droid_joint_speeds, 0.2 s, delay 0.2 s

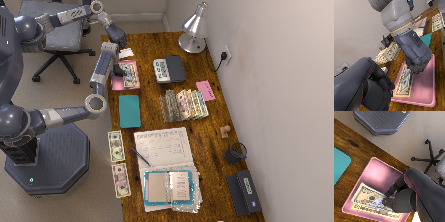R joints -28 79 -76 47 67 -83 -105, 480 223 37, 70 9 -71, -71 11 -69, 0, tips 15 40 125, 16 54 126, 6 44 74, -10 41 65, -21 39 60. L joints 88 59 -71 88 112 -74 -62, 461 341 96, 26 -34 -91, -57 71 -43, 0, tips 21 -44 80, 18 -47 124, 6 -43 75, -10 -41 66, -22 -39 60. Torso joints 437. Base. Camera 447 -671 1317, 17 46 -87, 99 -9 14

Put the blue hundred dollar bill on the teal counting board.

[0.02, 0.22, 0.14, -0.15, 0.28, -0.31, -0.14, 1.00, 0.000, 0.007, -0.001, 0.000, -0.006, 0.001, 0.000, 0.000, -0.005, 0.000, 0.000, 0.000, 0.000, 0.000, 0.000, 0.00, 0.00, 0.00, 0.00, 0.00, 0.00, 0.00, 1.00, 0.000, 0.000, 0.000, 0.000, 0.000, 0.000, 0.000, 0.000, 0.000, 0.000, 0.000, 0.000, 0.000, 0.000, 0.000, 0.001, 0.000, 0.000, 0.00]
